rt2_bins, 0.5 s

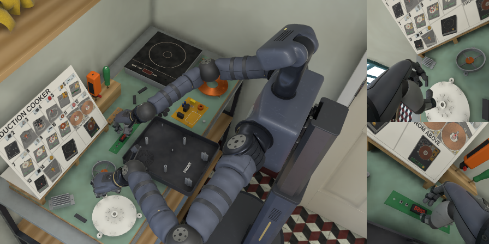R 590 120 868, 0 0 -100, 100 -5 0, 24, tips 15 27 125, 24 66 126, 6 66 125, -10 40 66, -22 39 60. L 453 420 964, 0 0 -100, -95 -32 0, 13, tips 17 -27 106, 18 -67 108, 6 -43 74, -10 -40 66, -21 -39 60. Base. Camera -16 934 2253, 24 -57 -79, -87 -48 8

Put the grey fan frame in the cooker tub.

0 125 129 123 127 127 137 191 128 128 128 128 128 128 128 128 128 128 128 128 128 128 128 128 128 128 128 128 128 221 128 128 128 128 128 128 128 128 128 128 128 128 128 128 128 128 128 128
